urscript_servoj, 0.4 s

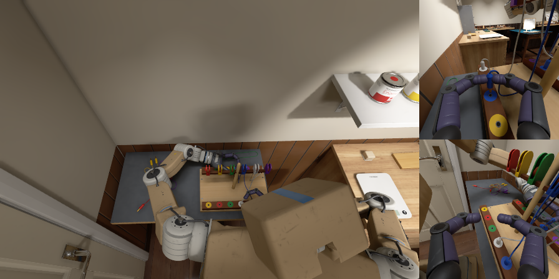R joints 61 29 -98 136 -3 -33 149, 228 91 158, 14 95 -30, 99 -15 0, 26, tips 0 -22 130, 0 21 131. L joints 54 37 -65 66 -48 50 116, 436 106 84, -2 -99 -16, -100 2 -1, 4, tips 0 12 129, 0 -9 129. Torso joints 505. Base. Camera -75 182 1012, 57 9 -82, 15 -99 0
servoj([1.0649, 0.4977, -1.7119, 2.3713, -0.0560, -0.5836, 2.6051]) # right
rq_move(201) # right
set_thumb([0.000, -0.022, 0.130]) # right
set_index([0.000, 0.021, 0.131]) # right
servoj([0.9449, 0.6459, -1.1420, 1.1587, -0.8303, 0.8758, 2.0299]) # left
rq_move(247) # left
set_thumb([0.000, 0.012, 0.129]) # left
set_index([0.000, -0.009, 0.129]) # left
set_torso([0.505])
set_base([0.000, 0.000, 0.0000])

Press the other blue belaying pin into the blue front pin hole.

set_thumb([0.000, -0.022, 0.129]) # right
servoj([0.9487, 0.6396, -1.1525, 1.1416, -0.8293, 0.8854, 2.0216]) # left
rq_move(255) # left
set_thumb([0.000, -0.006, 0.117]) # left
set_index([0.000, 0.018, 0.108]) # left
set_base([0.000, 0.000, -0.0002])
